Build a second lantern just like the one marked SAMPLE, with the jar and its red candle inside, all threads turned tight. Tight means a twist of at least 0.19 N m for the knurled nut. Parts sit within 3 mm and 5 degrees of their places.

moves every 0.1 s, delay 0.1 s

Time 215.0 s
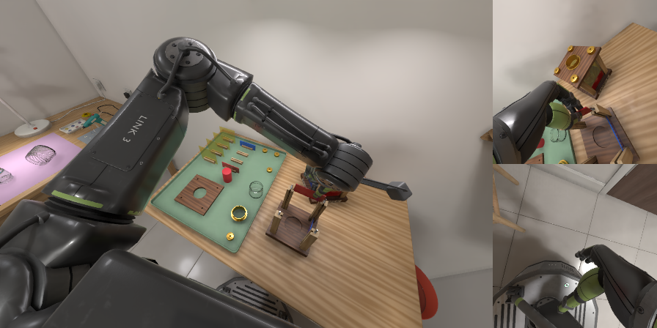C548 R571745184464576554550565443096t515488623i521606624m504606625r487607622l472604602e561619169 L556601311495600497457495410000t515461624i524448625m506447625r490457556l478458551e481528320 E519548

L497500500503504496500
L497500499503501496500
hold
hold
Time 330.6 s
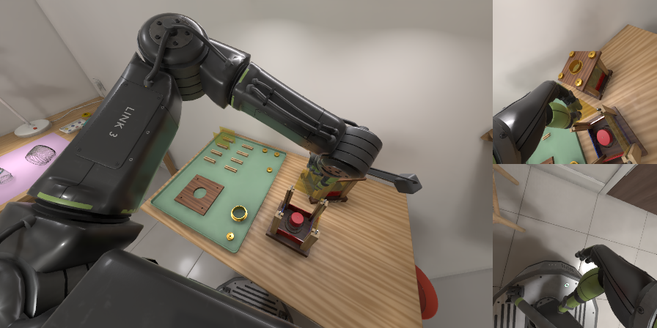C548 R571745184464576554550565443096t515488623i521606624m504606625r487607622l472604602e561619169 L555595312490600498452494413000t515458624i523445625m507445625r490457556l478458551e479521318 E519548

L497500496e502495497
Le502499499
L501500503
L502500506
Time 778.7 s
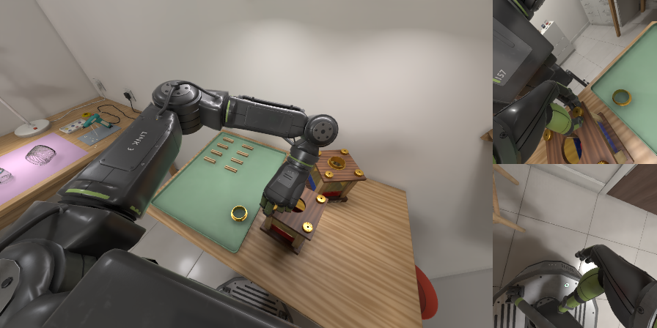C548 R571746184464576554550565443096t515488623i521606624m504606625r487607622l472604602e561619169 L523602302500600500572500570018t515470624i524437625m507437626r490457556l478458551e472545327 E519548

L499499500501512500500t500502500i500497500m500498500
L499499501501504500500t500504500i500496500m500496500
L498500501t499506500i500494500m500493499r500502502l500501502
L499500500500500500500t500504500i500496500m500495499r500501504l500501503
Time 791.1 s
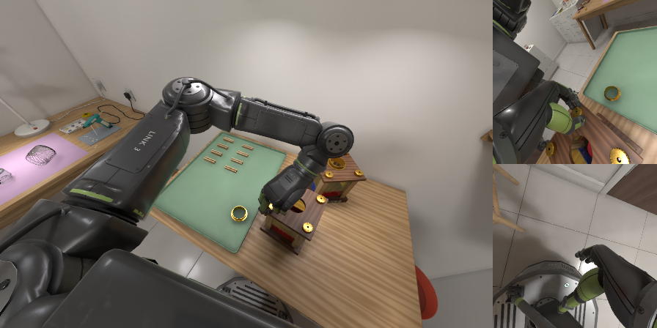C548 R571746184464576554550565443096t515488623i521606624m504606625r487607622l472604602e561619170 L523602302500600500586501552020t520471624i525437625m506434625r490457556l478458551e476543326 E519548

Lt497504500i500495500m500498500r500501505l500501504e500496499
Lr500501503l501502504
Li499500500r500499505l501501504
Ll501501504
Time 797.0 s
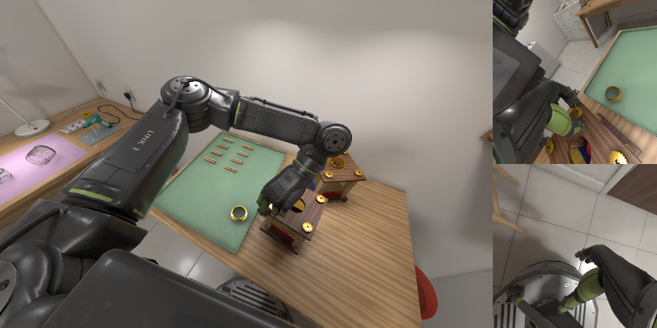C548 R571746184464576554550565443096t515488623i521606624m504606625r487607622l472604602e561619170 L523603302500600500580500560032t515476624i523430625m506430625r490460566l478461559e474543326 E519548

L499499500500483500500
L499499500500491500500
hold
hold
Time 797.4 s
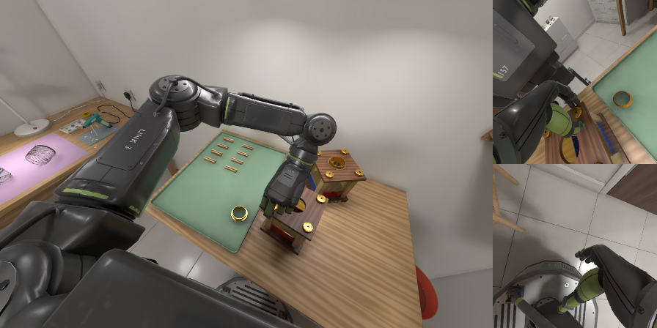C548 R571745184464576554550565443096t515488623i521606624m504606625r487607622l472604602e561619169 L523602302499600500560500580032t515476624i523430625m506430625r490460566l478461559e470543327 E519548

hold
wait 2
Lt500495500i500506500m500506500
Lt500497500i500502500m500502500
Lt501483496i499508498m500508497r500500498l501500499
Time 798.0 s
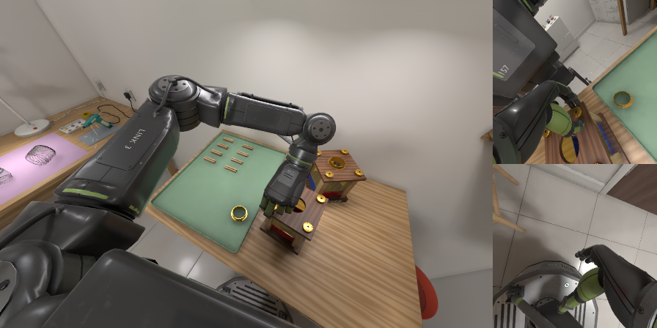C548 R571745184464576554550565443096t515488623i521606624m504606625r487607622l472604602e561619169 L523602302499600500560500580027t515474624i523433625m506433625r490460566l478461559e469543327 E519548

Lt500497500i500505500m500505500r500500501l501500500
Lt499502501i501503500m500499500r500500501
Lt500493498i500502499m500504498r500500501
Lt503474490i498510496m499512494r500500497l500500498
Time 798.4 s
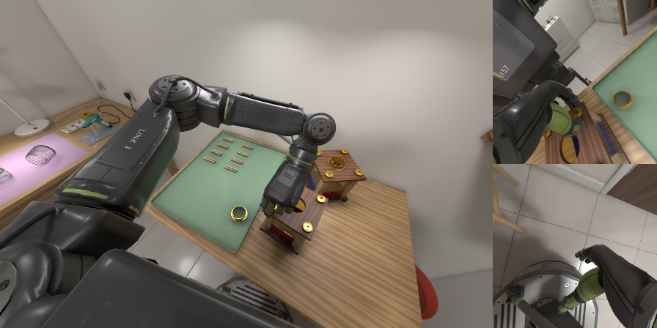C548 R571745184464576554550565443096t515488623i521606624m504606625r487607622l472604602e561619169 L523602302499600500560500580021t515471624i524436625m506434625r490460566l479461559e470543327 E519548

Lt505461480i497518492m499519491
L499499500500501500500t505462480i497519492m499519491r500500497l501500497
L499499499500505499500t505463481i497520492m499521491r500500497l501500497
L499499499500510499500t505463481r500500497
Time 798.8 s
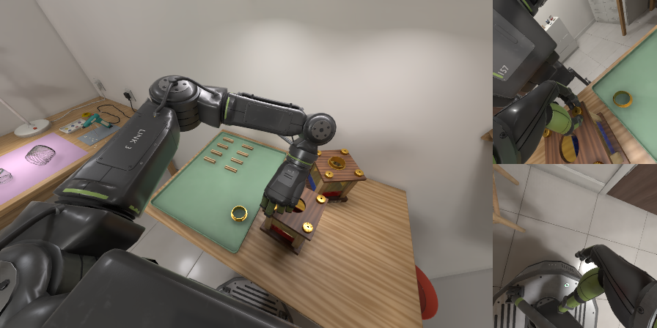C548 R571745184464576554550565443096t515488623i521606624m504606625r487607622l472604602e561619169 L523602302499600500561500579016t515467623i523437624m506435624r490460563l479461557e470543327 E519548

L499499499500513500500r500500497l500500498
L500499499500513500500i499520492m502519491r500500497l500500498e511496497
L500499500500513500500
L499499500500513500500t502462480r500499497l500499498
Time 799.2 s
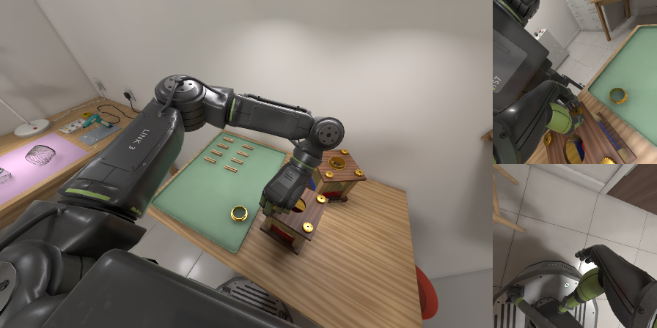C548 R571745184464576554550565443096t515488623i521606624m504606625r487607622l472604602e561619169 L523602302500600500574500567015t519467623i523437624m504438624r490460559l479461554e473543326 E519548

L498500501500513500500t499464481m500517491
L498500501500512500500t497465482i496519492
L498499501500508500500t496466483i496519493m500516492r499499499l500499499
Lt495467484i497518493
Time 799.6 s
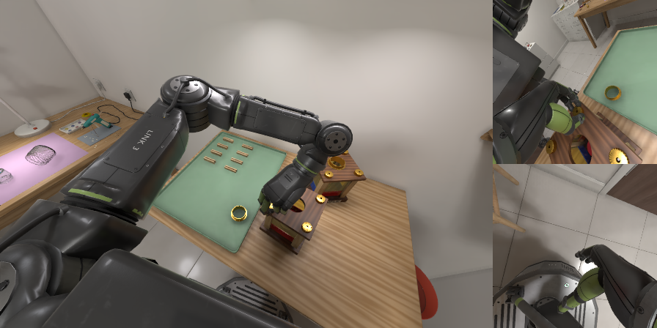C548 R571745184464576554550565443096t515488623i521606624m504606625r487607622l472604602e561619169 L523602302500600500585500552014t521467623i524437624m503438624r490459557l479460552e475543326 E519548

Lr500499499l500499499
Lt494468484m502516492r500499499
Lt497475490i497514495m502513494
Lt498491497i499504498m501504498
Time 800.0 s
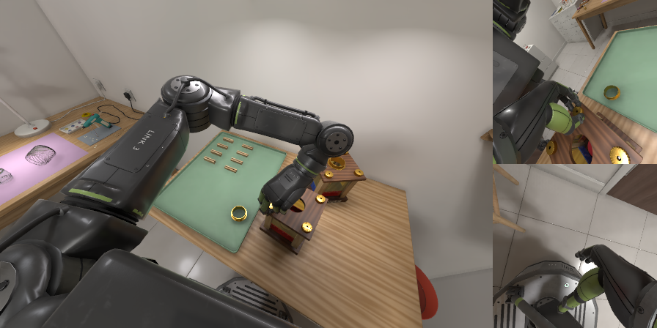C548 R571745184464576554550565443096t515488623i521606624m504606625r487607622l472604602e561619169 L523602302500600500586500551014t520466623i525438625m504438624r490458556l478459551e476543326 E519548

Lt500501500i499499500m499499500r500501501
Lt500502500i500496500m499497500
Lt500504500i500495501m499495500
Lt497507500i500493500m501493500r500500503l500500503
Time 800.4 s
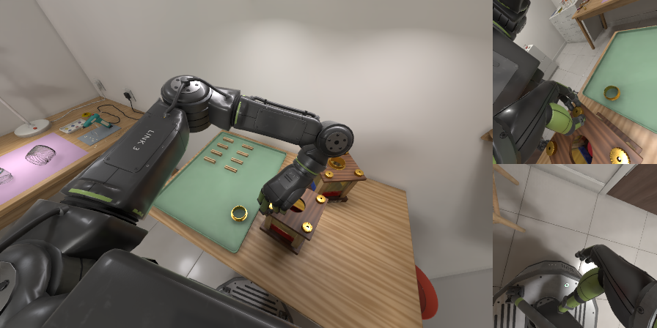C548 R571745184464576554550565443096t515488623i521606624m504606625r487607622l472604602e561619169 L523602302500600500586500551020t520470623i524435625m503435625r490459557l478458551e476543326 E519548

Lt495508501i500497501m502496501r500501503l500501503
Lt496504501r500499505l501502506
Lm502500501r500501505
Lt499499500m501500500l500500503
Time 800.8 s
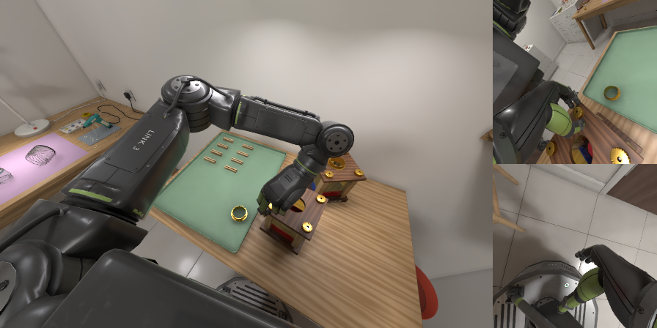C548 R571745184464576554550565443096t515488623i521606624m504606625r487607622l472604602e561619169 L523602302500600500586500551031t516477624i524431626m505430625r490459561l479460556e476543326 E519548

Li500499500r500501503l500500502
Lt499500500r500500502l500500502
Lr500500502
L499500500500497500500
L499500500500484500500
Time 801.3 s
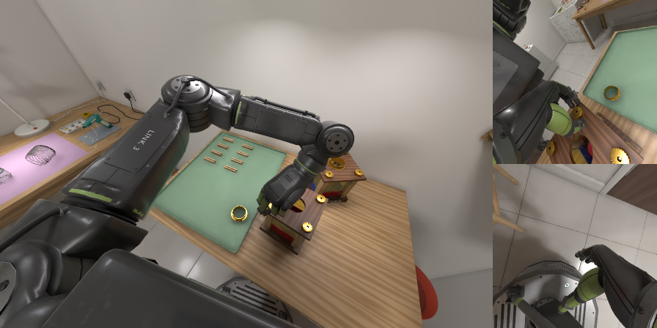C548 R571745184464576554550565443096t515488623i521606624m504606625r487607622l472604602e561619169 L523602302500600500586500552031t515476624i524430626m506430625r490460566l479460559e476542326 E519548

L499500501500471500500e484500504
L498499501500473500500
L498499501500482500500
L499499500500492500500
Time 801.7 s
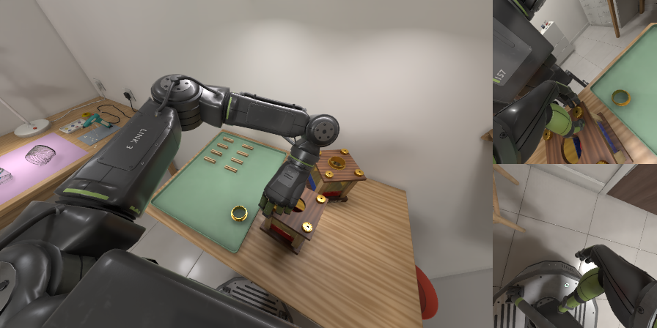C548 R571745184464576554550565443096t515488623i521606624m504606625r487607622l472604602e561619169 L523602302500600500563500578031t515476624i524430626m506430625r490460566l479460559e471543327 E519548

hold
L500500500
hold
hold
hold
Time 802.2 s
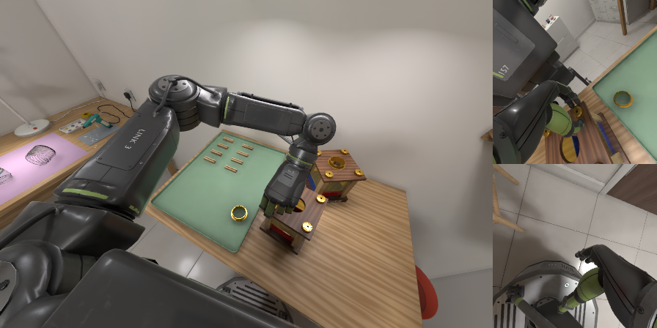C548 R571745184464576554550565443096t515488623i521606624m504606625r487607622l472604602e561619169 L523602302500600500560500580031t515476624i524430626m506430625r490460566l479460559e470543327 E519548

hold
L498499501t500494500i500506500m500505500
Lt500490500
Lt500495500i500506500m500505500
Lt500496500i500506500m500505500
Lt501493498i499505499m500505498
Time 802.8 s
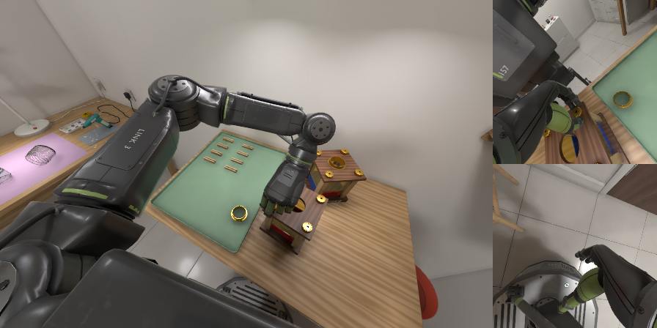C548 R571745184464576554550565443096t515488623i521606624m504606625r487607622l472604602e561619169 L523602302500600500560500580021t515470625i524436626m506434626r490460566l479460559e469543327 E519548

Lt503475490i498512495m500512494r500500498l500500498
Lt505462481i496518492m499518490r500500497
L500499501500505500500t504468486i497515494m500515493l501500497
L499499500500510500500t503474489i498513495m500513494r500500497
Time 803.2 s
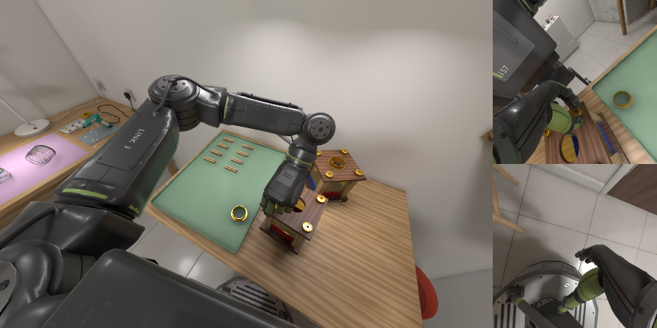C548 R571745184464576554550565443096t515488623i521606624m504606625r487607622l472604602e561619169 L523602302500600500560500580016t515468624i524438625m506436625r490460564l478460558e469543327 E519548

L499499500500513499500t504471487i498516494m500515493r500500497l501499498
L499499500500513500500t502475490i498513496m500513495l501500498e508497498
L499499501500513500500t501473489i497514495m500513494r500500497l500500498
L499499501500513500500t500471487i497516494m500514494l500500498
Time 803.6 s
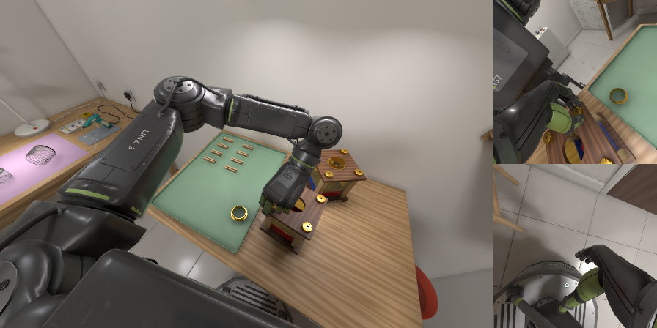C548 R571745184464576554550565443096t515488623i521606624m504606625r487607622l472604602e561619169 L523602302500600500573500569016t518468624i524437625m505437625r490460561l479460555e472543327 E519548

L498499501500513500500t499469486i497518493m500515493r500499497l500500498
L498499500500512500500t498470486l500499498
L499499500500508500500i498517494m501513494l500499498
Lt496471487r499499499
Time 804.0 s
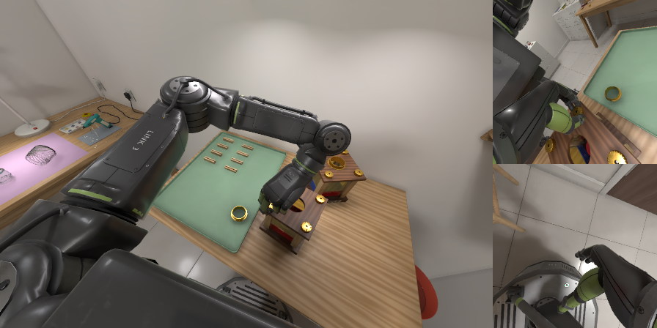C548 R571746184464576554550565443096t515488623i521606624m504606625r487607622l472604602e561619170 L523602302500600500584500554015t520468624i523437625m505438624r491460558l479460553e475543326 E519548

hold
Lt494472487m500512494r500499499l500499499
Lt496479492i499513496m500509496r500499499
Lt498492498i500504499m500503499r501500500
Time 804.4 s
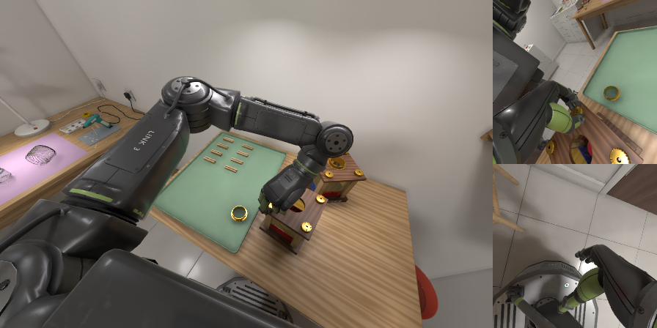C548 R571746184464576554550565443096t515488623i521606624m504606625r487607622l472604602e561619170 L523602302500600500586500552016t520468624i523437625m506437625r490459557l478459551e476543326 E519548

Lt500501500i500499500m500499500r500501501l500501501
Lt500503500i499497500m500497500
Lt499505500i499495500m500495500
Lt496507500i499494500m501493500r500500503l500500501
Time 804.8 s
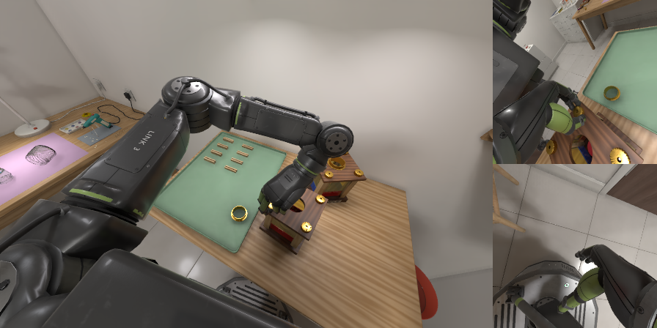C548 R571746184464576554550565443096t515488623i521606624m504606625r487607622l472604602e561619170 L523602302500600500586500552021t521470624i523434626m506435625r490459557l478459552e476543326 E519548

Lt496506500i500496499r500501504l501503503
Lt496503500m500498500l501502505
Li501501500r500500505l500500504
Lm500501500l500500502
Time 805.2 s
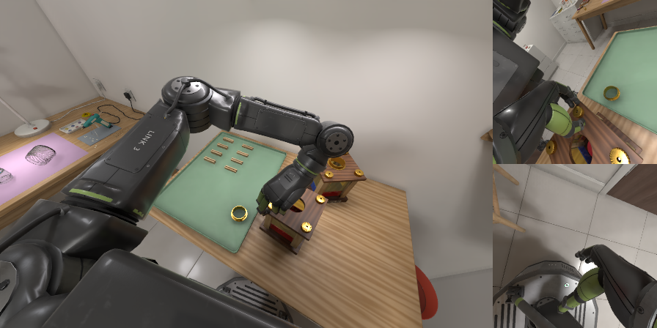C548 R571746184464576554550565443096t515488623i521606624m504606625r487607622l472604602e561619170 L523602302500600500586500551032t516476624i523430625m506429625r490460561l479461556e476543326 E519548

Lt499500500r500499503l500500502
Lr500500502
Ll501500502
L499499501500499500500
L499499501500491500500e495498501
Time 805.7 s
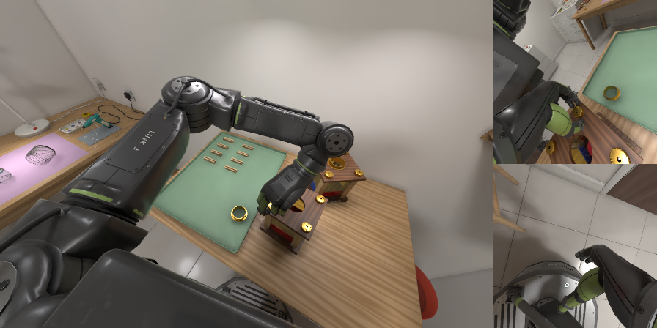C548 R571746184464576554550565443096t515488623i521606624m504606625r487607622l472604602e561619170 L523602302500600500586500551031t515476624i524431626m506430625r490460566l479461559e476543326 E519548

L498500500500482500500l500500501
L498500500500474500500
L499499500500470500500e481500504
L499499501500475499500
